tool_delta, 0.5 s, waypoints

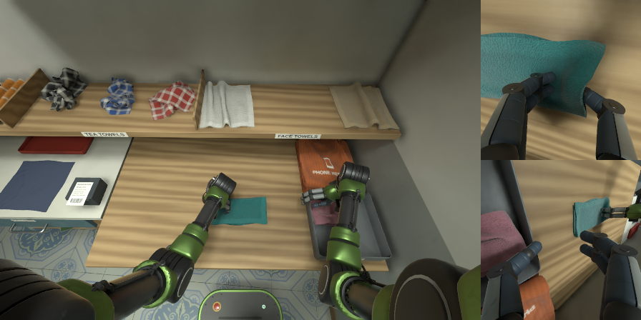R 286 835 380, -63 78 0, -78 -63 1, 59, tips 0 -39 146, 12 37 146, -12 37 146. L -88 947 394, 20 98 1, -98 20 0, 23, tips 0 24 145, 12 -17 147, -12 -17 147. Base. Head 0 54. Camera 968, 0 81 58, 100 0 0

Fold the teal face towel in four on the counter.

R500500500500500500501t500500500i500500500 L501497503506500500477t500494501i500510500m500509500 B500500500 E500500
